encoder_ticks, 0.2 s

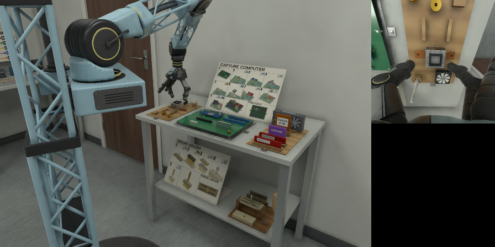R joints -22 72 47 80 -57 54 -33, 569 599 86, -1 1 -100, -45 89 2, 75, tips 0 -55 176, 30 124 157, 0 44 178, -30 122 159. Torso joints 646. Base. Camera -48 -911 570, 37 85 -38, 91 -41 -2
1797,2862,2584,2953,1396,2662,1667,75,0,-55,176,30,124,157,0,44,178,-30,122,159,646,0,0,2048

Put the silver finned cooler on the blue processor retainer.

1790,2869,2581,2949,1394,2653,1672,66,0,-49,176,30,125,157,0,41,178,-30,125,157,646,0,0,2048
